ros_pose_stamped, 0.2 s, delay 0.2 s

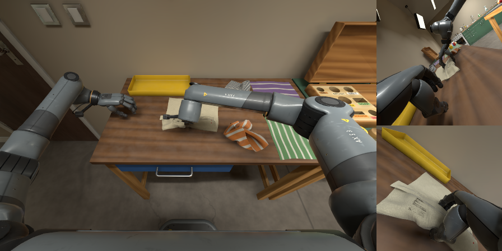R 576 0 868, 4 0 -100, 99 -12 4, 59, tips 18 18 124, 28 94 126, 6 93 124, -17 91 121. L 602 287 904, 7 -42 -90, -16 89 -43, 35, tips 17 -21 123, 26 -72 125, 6 -73 125, -15 -73 121. Base. Head 0 52. Camera 125 0 1416, 62 0 -79, 0 -100 0
right_pose: {position: {x: 0.5765, y: -0.0003, z: 0.8678}, orientation: {x: 0.747, y: 0.664, z: 0.015, w: 0.016}}
right_gripper: {position: 0.0590}
right_thumb: {thumb_x: 0.0177, thumb_y: 0.0177, thumb_z: 0.1235}
right_index: {index_x: 0.0278, index_y: 0.0936, index_z: 0.1256}
right_middle: {middle_x: 0.0056, middle_y: 0.0928, middle_z: 0.1244}
right_ring: {ring_x: -0.0165, ring_y: 0.0911, ring_z: 0.1212}
left_pose: {position: {x: 0.6020, y: 0.2870, z: 0.9039}, orientation: {x: -0.085, y: 0.972, z: -0.219, w: 0.019}}
left_gripper: {position: 0.0349}
left_thumb: {thumb_x: 0.0169, thumb_y: -0.0210, thumb_z: 0.1234}
left_index: {index_x: 0.0258, index_y: -0.0722, index_z: 0.1248}
left_middle: {middle_x: 0.0056, middle_y: -0.0726, middle_z: 0.1247}
left_ring: {ring_x: -0.0149, ring_y: -0.0728, ring_z: 0.1211}
base: {forward: 0.0000, left: 0.0000, turn_left: 0.000}
head: {pan: 0.002, tilt: 0.907}

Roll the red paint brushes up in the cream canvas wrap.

right_pose: {position: {x: 0.5766, y: -0.0004, z: 0.8675}, orientation: {x: 0.747, y: 0.664, z: 0.015, w: 0.016}}
right_gripper: {position: 0.0441}
right_thumb: {thumb_x: 0.0179, thumb_y: 0.0274, thumb_z: 0.1224}
right_index: {index_x: 0.0279, index_y: 0.0906, index_z: 0.1265}
right_middle: {middle_x: 0.0056, middle_y: 0.0881, middle_z: 0.1243}
right_ring: {ring_x: -0.0164, ring_y: 0.0890, ring_z: 0.1214}
left_pose: {position: {x: 0.6021, y: 0.2869, z: 0.9039}, orientation: {x: -0.085, y: 0.972, z: -0.219, w: 0.019}}
left_gripper: {position: 0.0351}
left_thumb: {thumb_x: 0.0170, thumb_y: -0.0208, thumb_z: 0.1234}
left_index: {index_x: 0.0260, index_y: -0.0720, index_z: 0.1248}
left_middle: {middle_x: 0.0056, middle_y: -0.0723, middle_z: 0.1247}
left_ring: {ring_x: -0.0144, ring_y: -0.0726, ring_z: 0.1215}
head: {pan: 0.004, tilt: 0.906}
